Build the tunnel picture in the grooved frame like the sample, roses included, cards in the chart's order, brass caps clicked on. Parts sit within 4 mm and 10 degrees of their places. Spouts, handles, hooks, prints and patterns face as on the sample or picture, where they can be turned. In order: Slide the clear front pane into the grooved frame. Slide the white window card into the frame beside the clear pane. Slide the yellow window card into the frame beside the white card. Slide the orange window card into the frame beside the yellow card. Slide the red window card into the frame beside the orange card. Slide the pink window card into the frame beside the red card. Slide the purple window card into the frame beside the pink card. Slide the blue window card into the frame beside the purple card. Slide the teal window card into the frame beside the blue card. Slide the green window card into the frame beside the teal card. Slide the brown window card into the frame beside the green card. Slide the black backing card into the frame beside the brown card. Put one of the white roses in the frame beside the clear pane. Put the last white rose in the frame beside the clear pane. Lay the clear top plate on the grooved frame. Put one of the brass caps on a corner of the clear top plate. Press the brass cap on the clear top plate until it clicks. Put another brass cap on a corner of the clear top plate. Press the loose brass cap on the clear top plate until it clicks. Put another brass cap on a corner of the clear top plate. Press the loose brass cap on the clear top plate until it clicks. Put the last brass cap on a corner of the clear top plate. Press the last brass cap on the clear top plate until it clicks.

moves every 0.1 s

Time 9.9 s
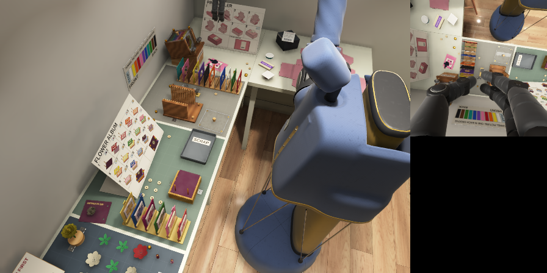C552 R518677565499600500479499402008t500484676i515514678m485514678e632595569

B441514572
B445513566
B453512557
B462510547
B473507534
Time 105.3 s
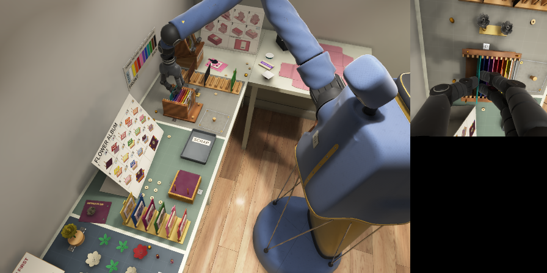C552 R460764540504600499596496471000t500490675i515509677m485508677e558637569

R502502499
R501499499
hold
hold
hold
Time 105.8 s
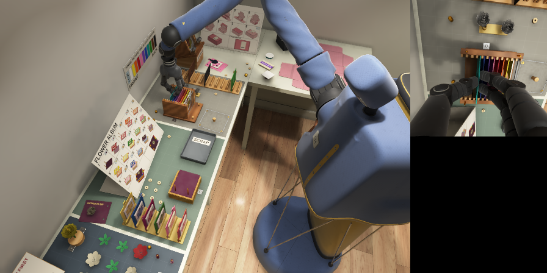C552 R461766539503600499596497471000t500490675i515509677m485508677e557637569

Rt500507497i500494498m500494498
Rt500501500i500499500m500499500
Rt500499500i500501500m500501500
Rt500497500i500503500m500503500
hold
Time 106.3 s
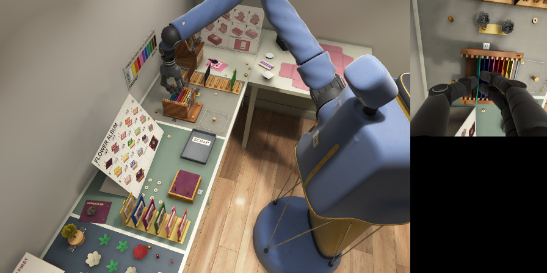C552 R461766539503600499596497471001t500487676i515511678m485510678e557637569

hold
Rt500500499m500501500
hold
R504493501t500501500
R509483503
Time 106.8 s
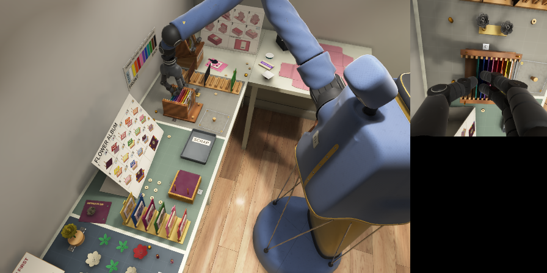C552 R461764540503600499596497471003t500487675i515512678m485511678e558637569

R521480509500500499500t500499501i500501500m500502500
R536487517t500498501i500502500m500503500
R545496522
R549500525500501499500e539511532
R548500524500501498500t500499500
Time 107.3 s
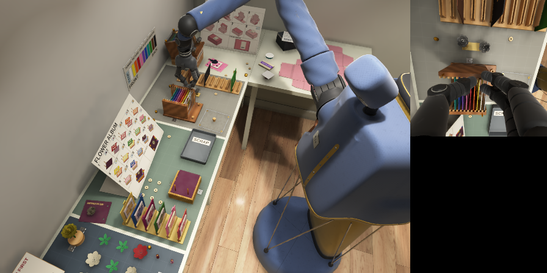C552 R482760551504600499595496470006t500485676i515514678m485514678e576636581

R548500524
R548500523500500498500
R549500524
R547500524500500498500
R544500522e539522523
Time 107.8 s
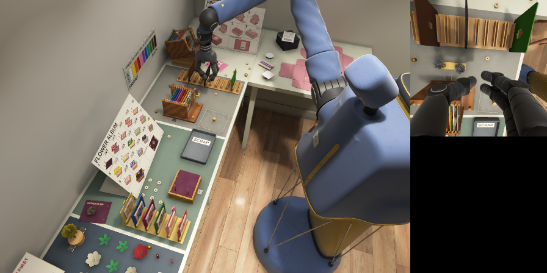C552 R507761564505600498595494470007t500484676i515514678m485514678e601644596

R541500520
R538500518500500498500e534513513
R536500517e531494502
R537499518e531477492
R540499520501501498500e533463483
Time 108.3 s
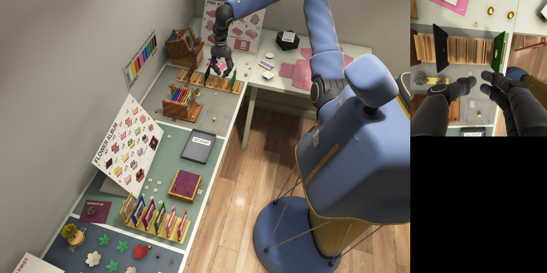C552 R527762574507600497595492470007t500484676i515514678m485514678e621646601

R542499520e530457476
R537500518e526466479
R530501515500500499500e522484490
R520503510
R511503505
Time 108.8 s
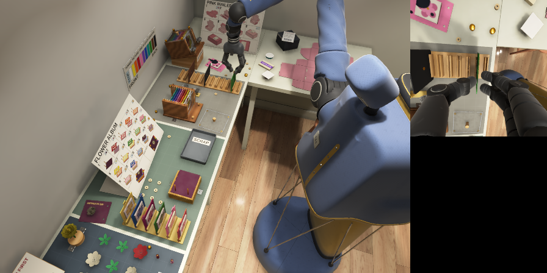C552 R543764582508600497595491470007t500484676i515514678m485514678e635632593

hold
R501499499500500500500
hold
R501499499
hold
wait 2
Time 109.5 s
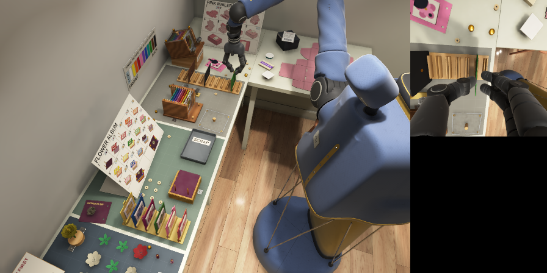C552 R543765583509600497595491469007t500484676i515514678m485514678e636633593

R500504499
R499510499500500499500
R499513499
R500512499
R501508499
